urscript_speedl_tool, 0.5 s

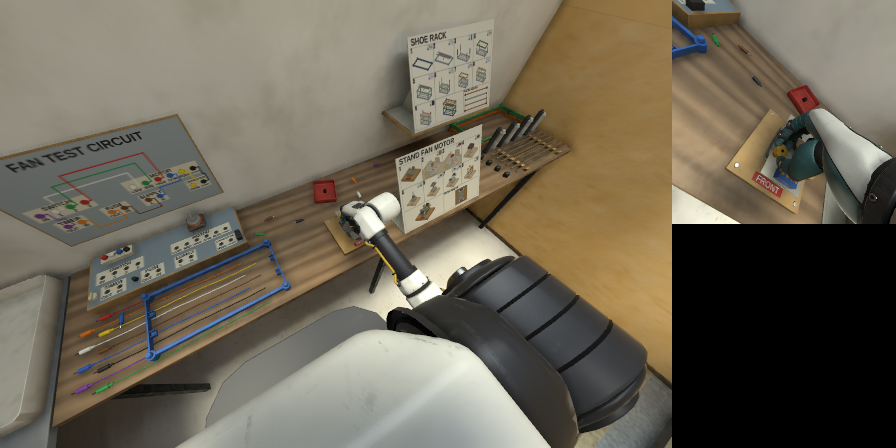R 52 660 450, 0 100 -1, -57 1 82, 11, tips 10 35 123, 25 59 125, 6 62 125, -10 40 62, -21 40 56. Base. Head -29 55. Camera 1553, 0 82 57, 100 0 0

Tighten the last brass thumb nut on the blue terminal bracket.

speedl(in_tool([0.001, 0.002, 0.000, 0.00, -0.01, 0.19]), a=5)
rq_move(255)
set_thumb([0.005, -0.023, 0.011])
set_index([0.001, 0.010, 0.002])
set_middle([0.002, 0.012, 0.006])
set_ring([0.000, 0.001, -0.008])
set_little([-0.002, 0.002, -0.007])
set_base([0.000, 0.000, 0.000])
set_head([0.00, 0.00])
